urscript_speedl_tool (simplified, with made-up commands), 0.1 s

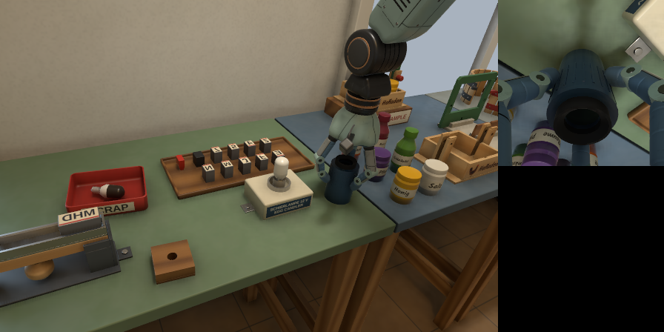R 216 399 590, 0 100 0, -58 0 81, 49, tips 0 -31 146, 28 17 146, -29 16 146. Base. Camera 453, 3 55 84, 100 -6 0

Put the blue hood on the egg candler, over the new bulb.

speedl(in_tool([0.000, 0.000, -0.007, 0.00, 0.00, -0.09]), a=5)
rq_move(196)
set_thumb([0.000, 0.000, 0.000])
set_index([0.000, 0.000, 0.000])
set_middle([0.000, 0.000, 0.000])
set_base([0.000, 0.000, 0.00])
